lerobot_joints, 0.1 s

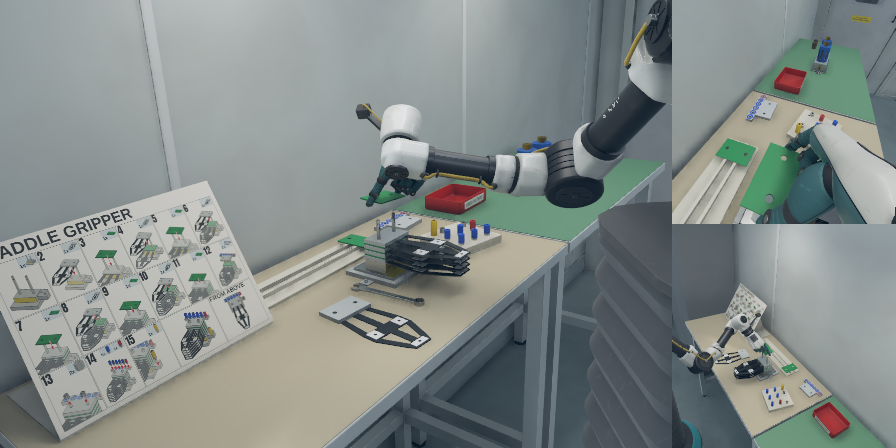R joints 11 40 93 -3 -100 129, 414 -594 1026, 44 -23 -87, -58 -81 -7, 60, tips 16 -4 125, 15 97 126, 7 44 63, -10 43 56, -22 42 50. Torso joints 463. Base. Camera 409 631 1394, 9 -94 -33, -100 -7 -7
{"j1.pos": 10.7, "j2.pos": 40.3, "j3.pos": 92.5, "j4.pos": -2.9, "j5.pos": -100.5, "j6.pos": 129.3, "grip.pos": 62, "thumb_x.pos": 16.0, "thumb_y.pos": -4.1, "thumb_z.pos": 125.0, "index_x.pos": 15.4, "index_y.pos": 97.0, "index_z.pos": 126.2, "middle_x.pos": 6.7, "middle_y.pos": 44.5, "middle_z.pos": 62.9, "ring_x.pos": -10.0, "ring_y.pos": 43.3, "ring_z.pos": 56.0, "little_x.pos": -22.1, "little_y.pos": 42.1, "little_z.pos": 50.5, "t1.pos": 462.9, "forward.pos": 0.0, "left.pos": 0.0, "turn_left.pos": 0.0}

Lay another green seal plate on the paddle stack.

{"j1.pos": 10.0, "j2.pos": 39.7, "j3.pos": 92.2, "j4.pos": -3.5, "j5.pos": -99.6, "j6.pos": 129.7, "grip.pos": 47, "thumb_x.pos": 16.6, "thumb_y.pos": 8.8, "thumb_z.pos": 126.8, "index_x.pos": 15.1, "index_y.pos": 85.2, "index_z.pos": 128.0, "middle_x.pos": 6.7, "middle_y.pos": 44.6, "middle_z.pos": 62.9, "ring_x.pos": -10.1, "ring_y.pos": 43.5, "ring_z.pos": 55.9, "little_x.pos": -21.7, "little_y.pos": 42.1, "little_z.pos": 50.4, "t1.pos": 462.9, "forward.pos": 0.0, "left.pos": 0.0, "turn_left.pos": 0.0}
